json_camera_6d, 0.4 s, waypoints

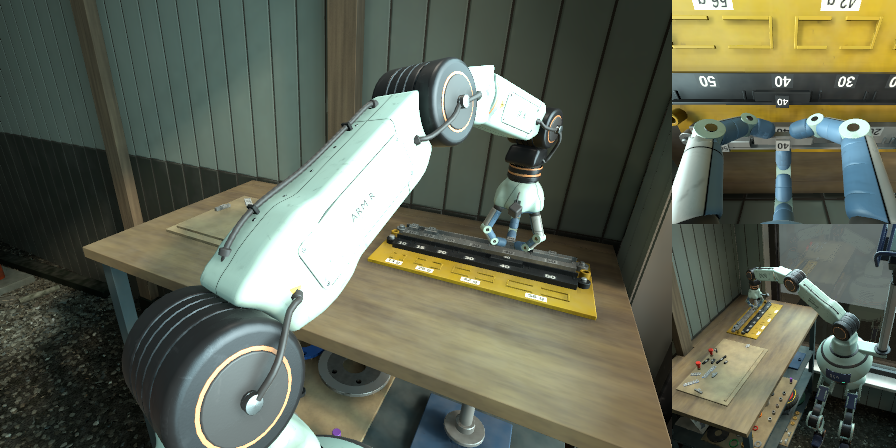R 370 45 813, 1 90 43, -52 -36 77, 22, tips 0 -19 132, 15 7 132, -18 10 132. Base. Camera 414, 0 -92 -40
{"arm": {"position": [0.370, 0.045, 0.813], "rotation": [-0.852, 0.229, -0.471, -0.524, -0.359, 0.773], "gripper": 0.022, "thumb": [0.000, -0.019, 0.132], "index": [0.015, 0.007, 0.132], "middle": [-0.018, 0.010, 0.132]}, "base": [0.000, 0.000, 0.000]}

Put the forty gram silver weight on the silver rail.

{"arm": {"position": [0.377, 0.035, 0.821], "rotation": [-0.845, 0.231, -0.483, -0.535, -0.363, 0.763], "gripper": 0.007, "thumb": [0.000, -0.019, 0.131], "index": [0.012, 0.007, 0.131], "middle": [-0.015, 0.008, 0.131]}, "base": [0.000, 0.000, 0.000]}
